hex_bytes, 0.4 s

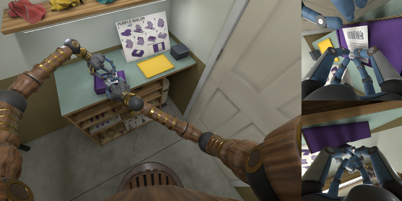R -262 673 558, -66 28 70, -53 -84 -16, 33, tips 0 -26 179, 26 0 179, 0 26 179, -26 0 179. L -274 695 677, 57 82 8, -48 41 -77, 24, tips 0 21 178, 22 0 179, 0 -22 179, -22 0 178. Base. Head -7 57. Camera 1645, 0 84 54, 100 0 0

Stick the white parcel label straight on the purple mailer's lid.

65278F4AA96B82678BB1E8007808008828007FE8008877FF77A8007FF87679E7307E17E57FDC188008157EE8388017FF7FF7CE8007D3806800800800800800800
